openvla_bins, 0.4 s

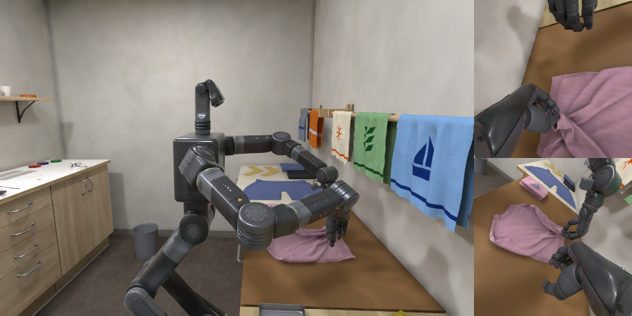R 329 284 990, 1 98 18, 23 -18 96, 35, tips 15 22 124, 21 71 125, 4 72 125, -13 73 121, -28 74 109. L 398 292 1203, -18 90 39, -61 -42 68, 0, tips 14 -44 122, 21 -55 125, 4 -54 124, -12 -51 121, -27 -52 109. Base. Camera 1390, -1 -98 -18

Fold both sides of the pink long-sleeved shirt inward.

128 128 128 128 128 128 94 128 128 128 128 128 128 128 128 128 128 128 128 128 128 128 131 156 112 133 122 131 0 128 128 128 128 128 128 128 128 128 128 128 128 128 128 128 128 128 128
